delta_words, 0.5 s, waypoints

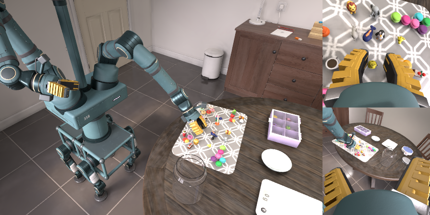R -300 410 614, 97 24 0, 10 -40 -91, 87. L 200 750 768, 57 71 -42, -49 -11 -86, 31. Camera 784, 0 62 78, 100 0 0

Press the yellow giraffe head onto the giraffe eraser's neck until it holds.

R right 0 L right 5 up 35 near 19 tipaway 12 cw 5 tipleft 2 open 4
